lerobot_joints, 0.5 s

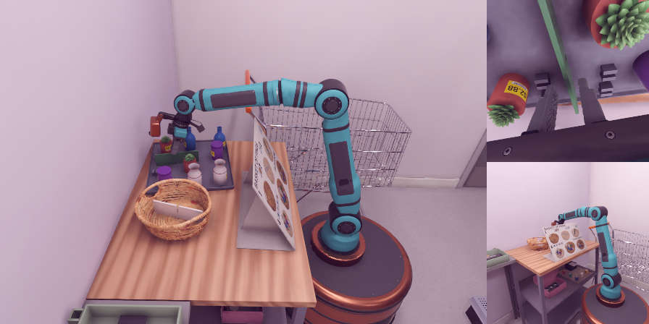R joints -17 12 90 8 61 -25, 798 258 930, 24 20 -95, -64 77 0, 28. Base. Camera 49 1181 1692, 34 -74 -58, -90 -43 3
{"j1.pos": -17.4, "j2.pos": 11.8, "j3.pos": 89.8, "j4.pos": 7.5, "j5.pos": 61.3, "j6.pos": -24.7, "grip.pos": 25, "forward.pos": 0.0, "left.pos": 0.0, "turn_left.pos": 0.0}

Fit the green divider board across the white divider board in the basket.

{"j1.pos": -17.8, "j2.pos": 12.9, "j3.pos": 91.0, "j4.pos": 7.5, "j5.pos": 59.2, "j6.pos": -24.6, "grip.pos": 18, "forward.pos": 0.0, "left.pos": -0.1, "turn_left.pos": 0.0}
